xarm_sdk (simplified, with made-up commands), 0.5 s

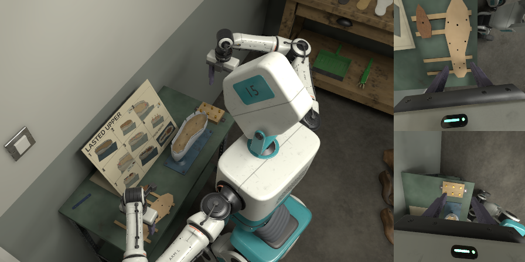R 468 -256 204, 0 0 -100, -97 -26 0, 78. L 273 380 48, 0 0 -100, -95 -32 0, 68. Base. Camera -216 607 1359, 41 -43 -81, -71 -70 1
right.set_servo_cartesian([467.6, -255.5, 204.2, -180.0, -0.3, -74.9])
right.set_gripper_position(519)
left.set_servo_cartesian([273.1, 379.9, 47.9, -179.9, -0.1, -71.4])
left.set_gripper_position(449)
base.move(0.0, 0.0, 0.0)

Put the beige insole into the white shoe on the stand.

right.set_servo_cartesian([467.4, -256.0, 204.3, -179.9, -0.3, -74.7])
left.set_servo_cartesian([272.7, 379.9, 35.1, -179.9, -0.1, -71.3])
